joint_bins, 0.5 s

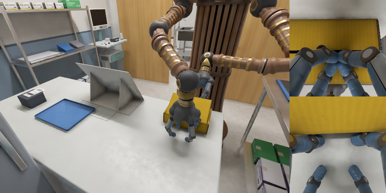R joints 6 79 -105 50 95 -76 0, 797 10 32, -11 0 -99, 71 70 -8, 70, tips 0 -45 179, 46 -2 179, 0 44 179, -45 0 179. L joints 35 61 -117 128 2 -98 53, 595 28 91, 77 2 -64, -47 70 -54, 3, tips 0 13 177, 11 1 176, 1 -10 175, -10 1 175. Torso joints 372. Base. Camera 1330 117 549, -74 -43 -52, -48 87 -4

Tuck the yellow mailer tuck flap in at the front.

129 128 128 129 128 129 127 91 128 128 128 127 130 128 128 128 128 128 128 128 128 128 128 128 128 129 128 6 128 141 137 147 130 141 129 109 141 109 129 142 128 128 128 128
